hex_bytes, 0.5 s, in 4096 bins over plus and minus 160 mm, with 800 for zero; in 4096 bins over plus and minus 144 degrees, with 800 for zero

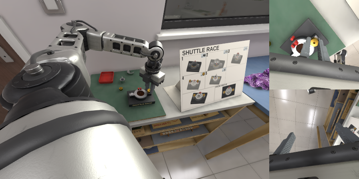R 299 77 -24, 0 100 0, -57 0 82, 110. L 78 376 378, 0 100 0, 70 0 -71, 19. Base. Head 55 45. Camera 449, 0 70 71, 100 0 0

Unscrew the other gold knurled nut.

8008008008008008000007F67FF7FE8018014AEFF1800800800800800
